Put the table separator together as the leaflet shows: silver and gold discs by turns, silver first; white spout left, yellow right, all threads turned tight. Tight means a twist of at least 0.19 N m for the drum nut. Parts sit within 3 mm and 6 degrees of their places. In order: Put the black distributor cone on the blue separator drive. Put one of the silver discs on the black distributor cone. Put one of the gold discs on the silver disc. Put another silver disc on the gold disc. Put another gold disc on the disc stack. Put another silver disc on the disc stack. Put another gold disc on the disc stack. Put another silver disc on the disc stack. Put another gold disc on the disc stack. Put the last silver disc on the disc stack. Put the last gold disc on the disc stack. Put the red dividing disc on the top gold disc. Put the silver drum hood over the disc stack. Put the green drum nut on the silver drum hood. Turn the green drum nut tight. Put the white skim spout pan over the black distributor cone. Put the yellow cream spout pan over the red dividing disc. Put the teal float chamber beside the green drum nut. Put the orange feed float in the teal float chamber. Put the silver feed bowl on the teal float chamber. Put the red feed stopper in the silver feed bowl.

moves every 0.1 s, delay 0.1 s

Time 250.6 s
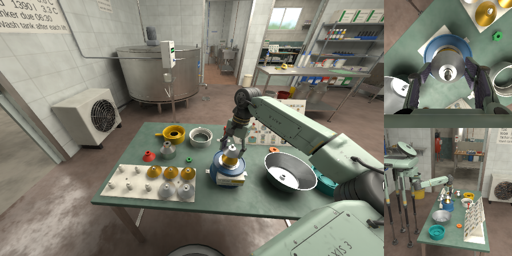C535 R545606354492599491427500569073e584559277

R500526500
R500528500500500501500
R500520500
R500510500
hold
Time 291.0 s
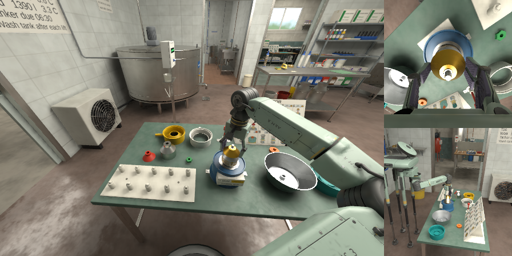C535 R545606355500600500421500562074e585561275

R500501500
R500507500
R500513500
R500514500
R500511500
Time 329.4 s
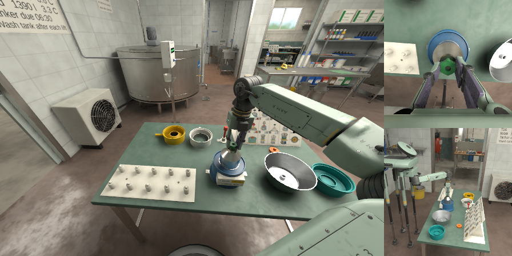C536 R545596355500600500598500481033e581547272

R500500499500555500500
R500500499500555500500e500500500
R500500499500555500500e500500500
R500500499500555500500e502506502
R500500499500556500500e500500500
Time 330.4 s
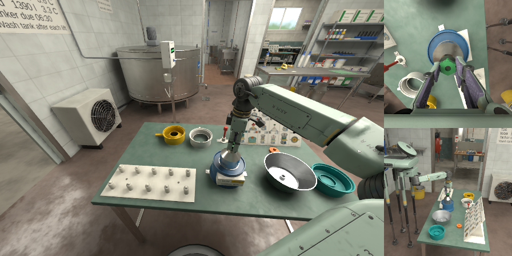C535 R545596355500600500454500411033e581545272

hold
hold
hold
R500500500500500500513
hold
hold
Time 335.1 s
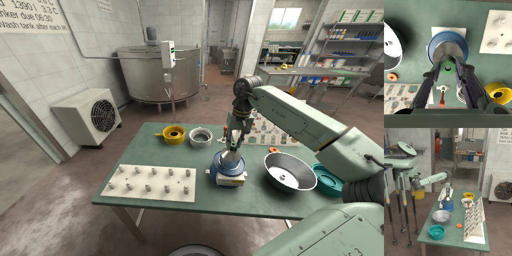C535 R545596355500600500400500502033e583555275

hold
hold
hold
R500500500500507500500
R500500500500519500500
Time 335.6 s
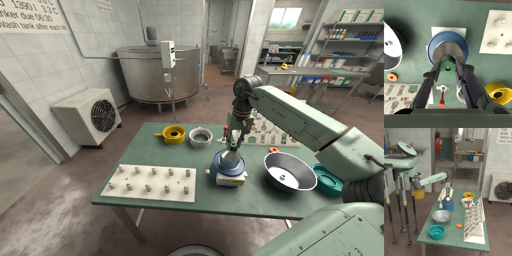C535 R545596355500600500400500505033e583555275

R500500500500533500500
R501500500500545500500
R501500500500553500500
R501500500500554500500
R501500500500555500500e496488496
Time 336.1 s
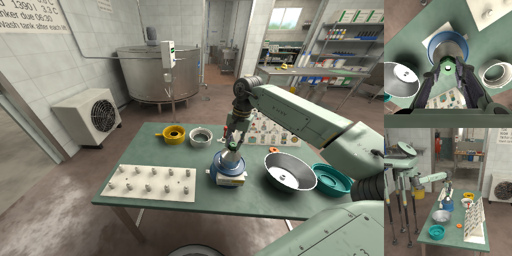C535 R545596355500600500427500568033e582550274

R501500500500556500500e498495499
R501500500500555500500
R501500500500555500500e501501500
R501500500500555500500e501501500
R501500500500556500500e502505501
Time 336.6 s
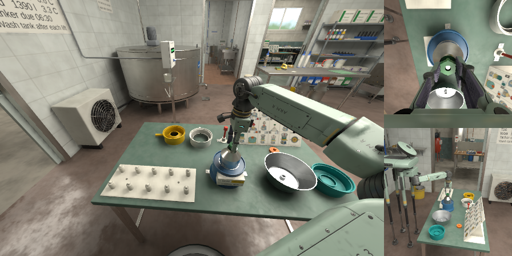C535 R545596355500600500518500598033e581547272

R501500500500555500500
R501500500500555500500e501502500
R501500499500555500500e501501498
R501500499500555500500e501504501
R501500499500555500500e500500500
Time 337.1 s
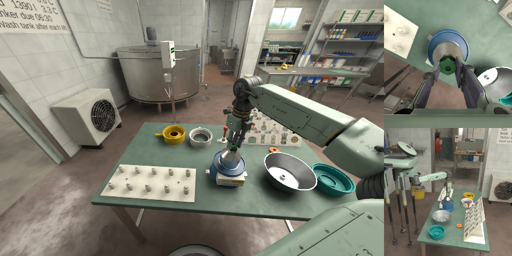C536 R545596355500600500596500529033e581547273

R500500499500554500500e500499500
R500500499500556500500e500500500
R500500499500555500500e501503500
R500500499500554500500e501502500
R500500499500555500500e499497499
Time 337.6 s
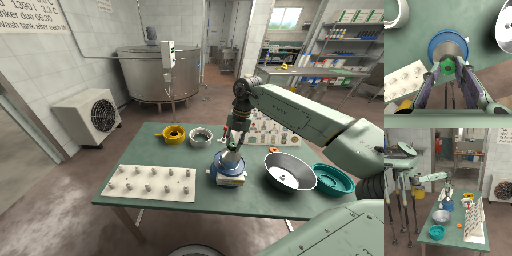C536 R545596355500600500578500437033e581548273

R500500499500556500500e500501500
R500500500500555500500
R500500500500555500500e501501499
R500500500500556500500e500500500
R500500500500551500500
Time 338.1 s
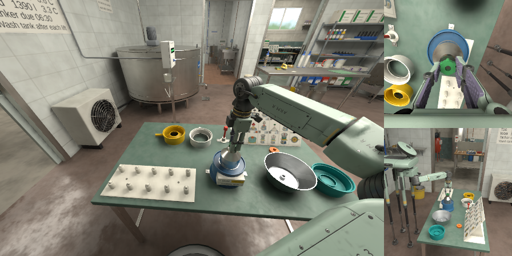C535 R545596355500600500488500401033e581547272

R500500500500541500500e500498498
R500500500500528500500e503507502
R500500500500513500500
hold
hold
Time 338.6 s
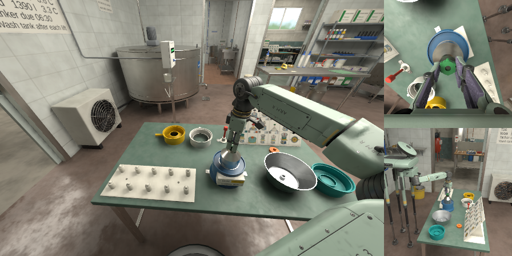C535 R545596355500600500448500415033e581547273

R500500500500499500513
hold
R500500500500500500500
hold
R500500500500498500500
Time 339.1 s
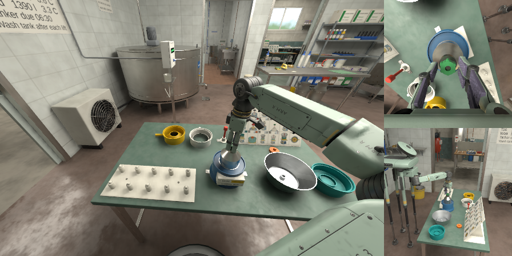C535 R545596355500600500448500414046e581547273

R500500500500487500500
R500500500500474500500
R500500500500460500500
R500500500500450500500
R500500500500445500500e505520507
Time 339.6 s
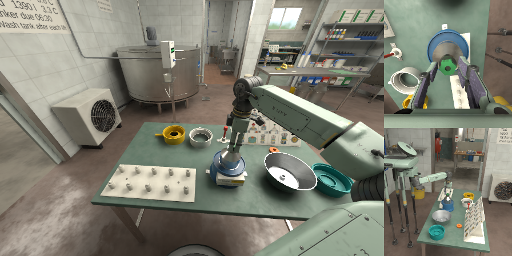C535 R545596355500600500499500400046e583552274

R500500500500445500500
R500501500500445500500e500502501
R500500500500445500500
R500499500500446500500e500498499
R500500500500445500500e500499500
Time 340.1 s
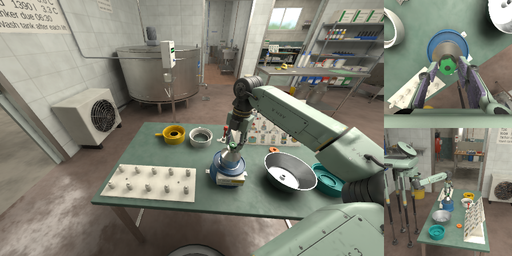C535 R545596355500600500584500445046e584556275

R500500500500446500500
R500501500500444500500e500499499
R500501500500444500500
R500499500500444500500e500500500
R500500500500446500500e500498498
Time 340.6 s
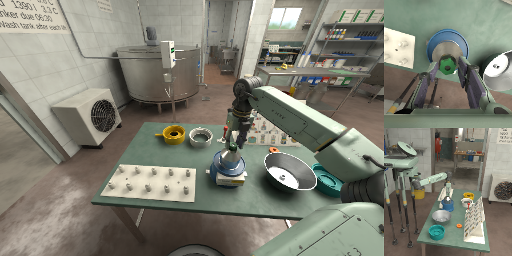C535 R545596355500600500592500540046e584556276

R500500500500445500500
R500500500500444500500e499495498
R500500500500444500500
R500499500500445500500e501503500
R500501500500445500500e500499499
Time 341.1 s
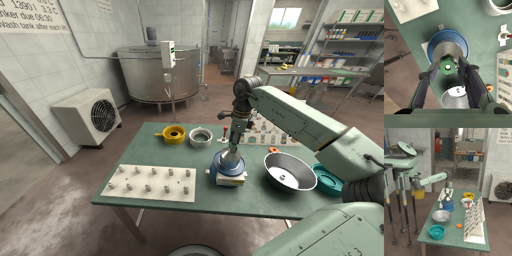C535 R545596355500600500527500596046e583555275

R500500500500445500500
R500500500500446500500e500499499
R500500500500444500500e500499499
R500500500500445500500
R500500500500446500500e500499500
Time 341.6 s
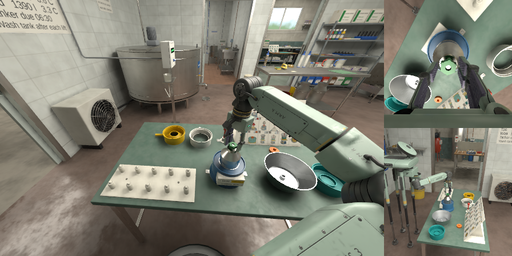C535 R545596355500600500434500575046e583555275

R500500501500446500500e499497500
R500499500500454500500
R500500500500465500500
R501501500500479500500
hold
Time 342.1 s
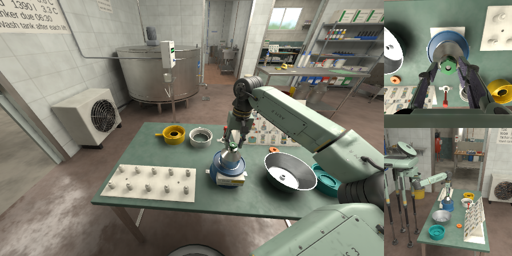C536 R545596355500600500400500503046e584558276

R499500500
hold
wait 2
R500500500500500500478
hold
hold
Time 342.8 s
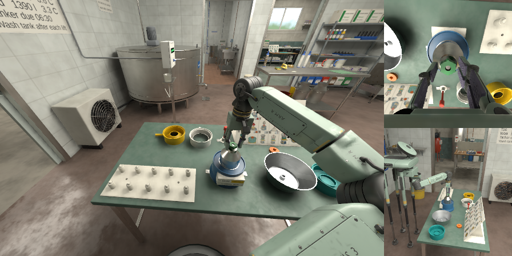C535 R545596355500600500400500502043e584558276

hold
hold
hold
hold
hold
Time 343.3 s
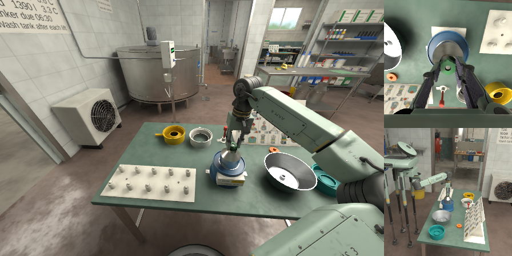C535 R545596355500600500400500502033e584558276

R500500500500507500500
R500500500500519500500
R500500500500533500500
R500500500500546500500
R500500500500552500500
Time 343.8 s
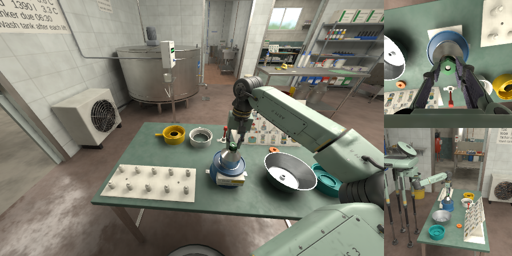C535 R545596355500600500406500535033e583555275

R500500500500555500500e495480493
R500500500500555500500
R500500500500555500500
R500500500500555500500e498495498
R500500500500555500500e500500500
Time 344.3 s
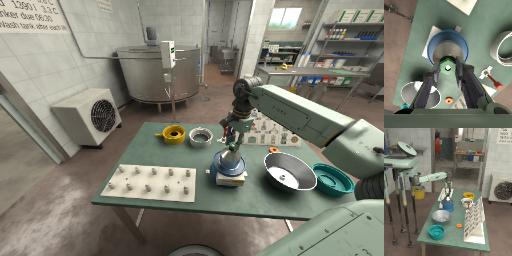C535 R545596355500600500477500597033e581547272

R500500500500556500500e502505501
R500500500500555500500
R500500500500554500500e500501500
R500500500500556500500e500500500
R500500500500555500500e500500500
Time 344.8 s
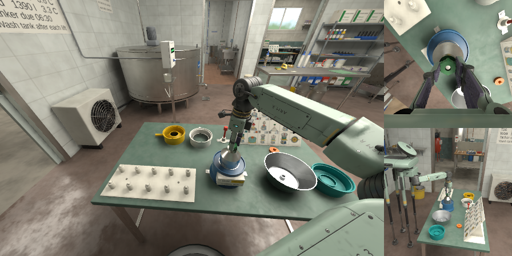C535 R545596355500600500570500572033e581547273

R500500500500555500500e500500500
R500500500500554500500e501502500
R500500500500555500500e501502500
R500500500500555500500
R500500500500555500500e501502500
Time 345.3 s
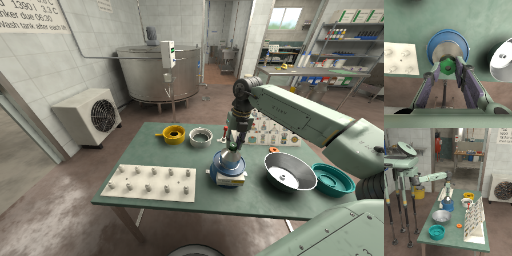C535 R545596355500600500598500481033e581547272

R500500500500556500500
R500500500500555500500e501502500
R500500500500554500500e500500499
R500500500500556500500e502504500
R500500500500556500500e500499499
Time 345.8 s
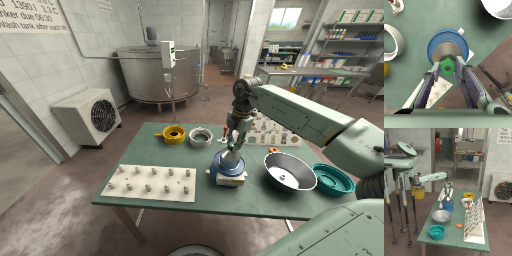C535 R545596355500600500538500407033e581547273

R500500500500555500500e500499499
R500500500500551500500e501502500
R500500500500542500500
R500500500500527500500
R500500500500513500500
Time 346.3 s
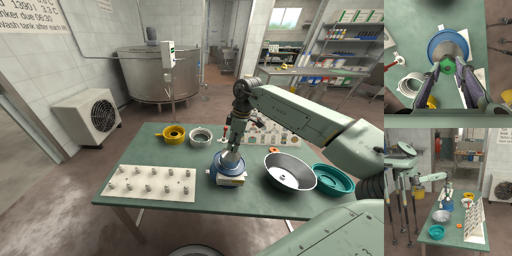C535 R545597355500600500454500411033e581546272

hold
hold
R500500500500500500513
hold
hold
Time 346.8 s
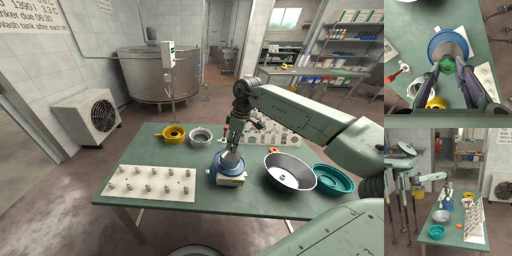C535 R545597355500600500448500415033e581546272

hold
hold
hold
R500500500500498500500
R500500500500487500500
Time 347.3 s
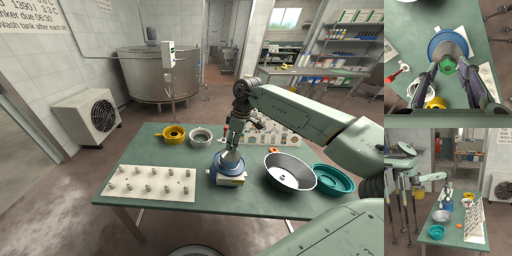C535 R545597355500600500449500414046e581546272

R500500500500474500500
R500500500500460500500e505516505
R500500500500450500500
R500500500500446500500
R500500500500445500500
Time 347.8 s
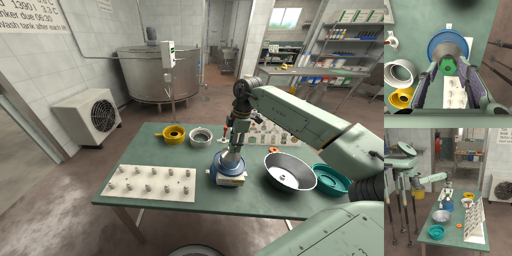C535 R545597355500600500510500400046e582551274

R500500500500446500500
R500500500500445500500e501503500
R500501500500444500500
R500500500500444500500e500498499
R500500500500445500500e500498499
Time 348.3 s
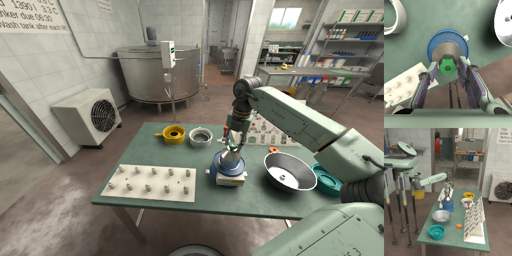C535 R545597355500600500593500463046e584556276

R501500500500446500500e500499499
R500500500500445500500e499497499
R500500500500445500500
R500500500500444500500e500499499
R500501500500444500500e500499499
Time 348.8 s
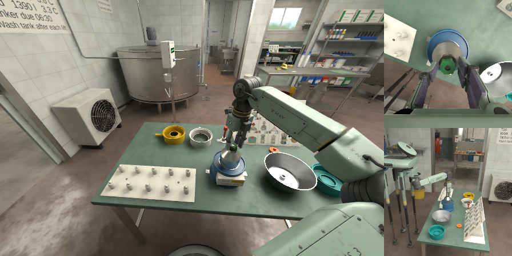C535 R545596355500600500587500549046e584556276

R500500500500446500500
R500500500500445500500e500499499
R500500500500446500500
R500499499500446500500e500501501
R500500500500445500500e500498499
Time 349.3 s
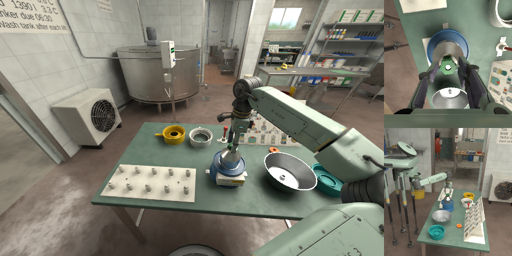C535 R545597355500600500498500600046e584557276

R500500500500444500500
R500500500500444500500e500499499
R500501500500444500500e499497499
R500499500500444500500e499498500
R500500500500447500500e499497499
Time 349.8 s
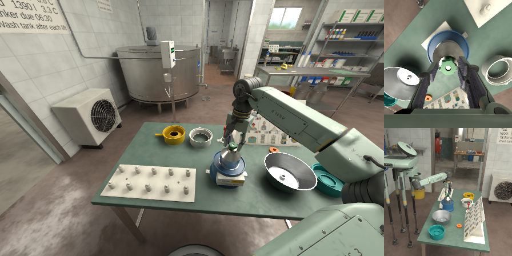C535 R545596355500600500414500552046e584556275

R500500501500455500500
R500500500500464500500
R500500500500480500500
R500500500500493500500
hold
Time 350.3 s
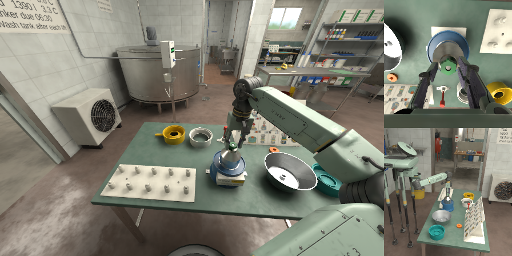C535 R545596355500600500400500502046e584557276

R500500500
R500500500500500500478
hold
R500500500
hold
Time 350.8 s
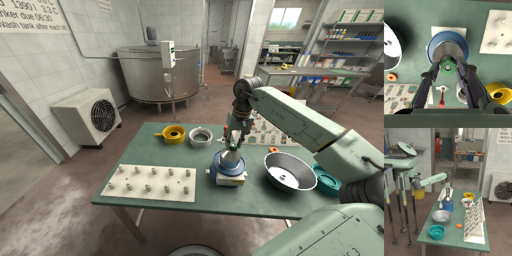C535 R545596355500600500400500502034e584557276

hold
hold
hold
hold
R500500500500502500500
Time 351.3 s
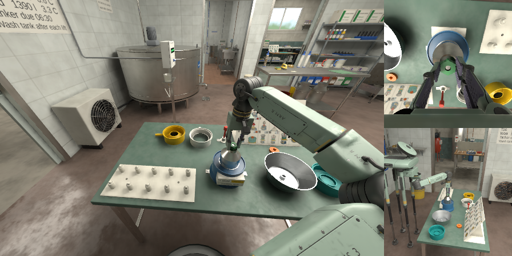C535 R545596355500600500400500502033e584557276

R500500500500514500500
R500500500500528500500
R500500500500542500500e497485495
R500500500500552500500
R500500500500556500500
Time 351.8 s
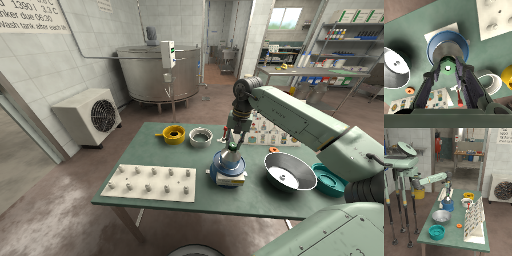C535 R545597355500600500411500546033e583554275

R501500500500557500500
R501500500500558500500e497492498
R501500500500557500500
R500500500500557500500e499498500
R500500500500558500500e500500500
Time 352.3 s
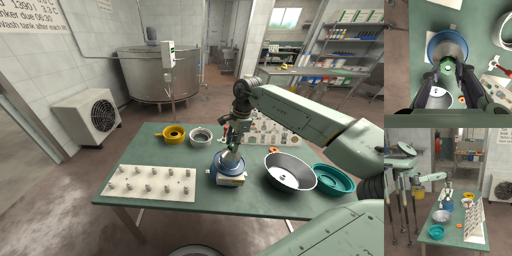C535 R545596355500600500494500600033e581547272

R501500500500557500500e501503501
R501500500500558500500e501501499
R501500500500558500500e501502500
R500500500500558500500e501501499
R500500500500557500500e499497499
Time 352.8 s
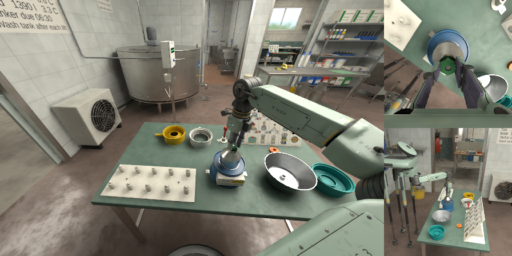C535 R545597355500600500589500546033e581548273

R500500500500558500500e500500499
R501500500500559500500e500499499
R501500500500558500500e502504500
R500500500500557500500e501500499
R500500500500559500500e501502500
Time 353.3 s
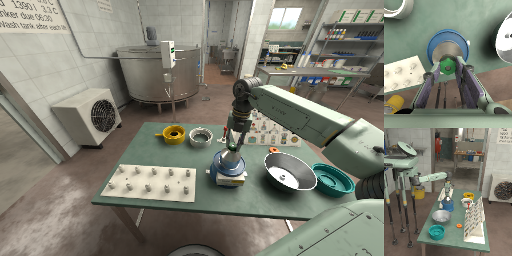C535 R545597355500600500585500447033e581548273

R500500500500557500500
R500500500500556500500e501502499
R500500500500549500500e501503500
R500500500500538500500
R500500500500527500500
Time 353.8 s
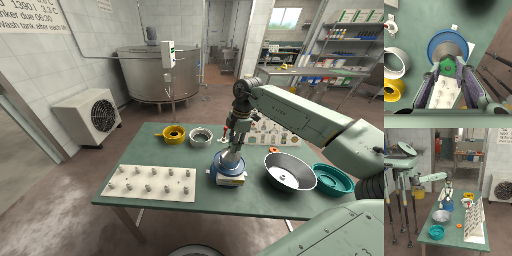C535 R545597355500600500513500401033e581547273

R500500500500520500500e501501499
R500500500500513500500
hold
hold
R500499500500503500511
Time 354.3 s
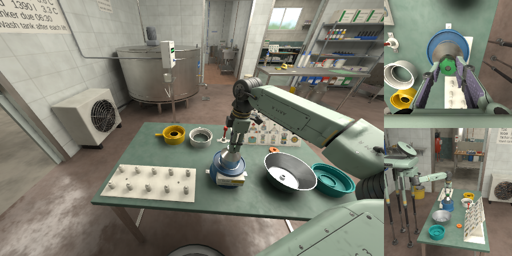C535 R545597355500600500497500400034e581548273

hold
hold
hold
hold
R500500500500500500500
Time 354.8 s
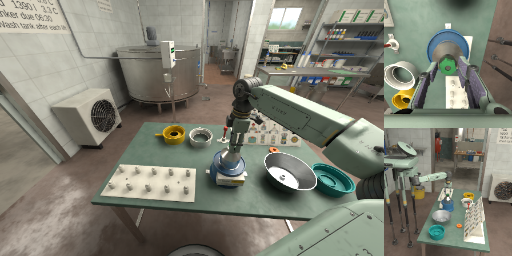C535 R545597355500600500494500400046e581547273

R500498500
R500488500
R499476502500498500500
R491471511500490500500
R482476521500480500500
R476488530500472500500
